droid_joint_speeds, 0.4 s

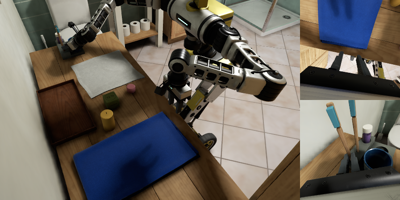R joints 91 48 -112 84 29 -73 -75, 618 -417 74, 60 -62 -50, -72 -70 0, 8. L joints 103 76 -88 117 -81 101 -138, 361 330 157, 0 0 -100, 0 -100 0, 40. Torso joints 293. Base. Camera 711 786 794, -32 -60 -73, -88 48 -1

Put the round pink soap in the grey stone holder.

[0.02, 0.02, 0.00, 0.07, 0.00, -0.05, 0.01, 0.82, 0.00, 0.00, 0.00, 0.00, 0.00, 0.00, 0.00, 0.63, 0.000, 0.000, 0.000, 0.000]
